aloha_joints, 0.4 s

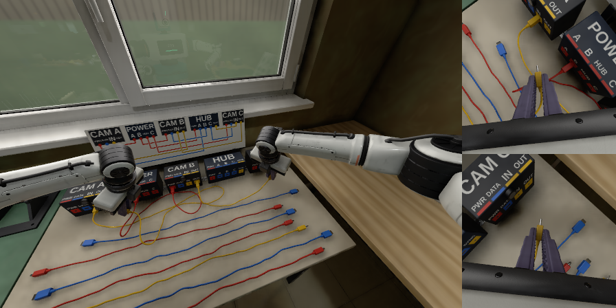R joints 88 16 -104 76 68 -77 99, 600 -122 75, 33 -21 -92, -54 -84 0, 12. L joints 68 64 -80 118 61 -103 138, 394 384 87, 3 39 -92, 100 -8 0, 12. Torso joints 288. Base. Camera 154 7 562, 76 7 -65, 9 -100 0
[1.183, 1.123, -1.401, 2.061, 1.069, -1.791, 2.406, 0.09, 1.529, 0.280, -1.819, 1.328, 1.180, -1.352, 1.726, 0.09, 0.288, 0.000, 0.000, 0.000]

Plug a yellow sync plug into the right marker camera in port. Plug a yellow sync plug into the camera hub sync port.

[1.229, 0.849, -1.437, 1.993, 1.019, -1.823, 2.301, 0.00, 1.551, 0.364, -1.820, 1.374, 1.191, -1.230, 1.417, 0.00, 0.289, 0.000, 0.000, 0.000]
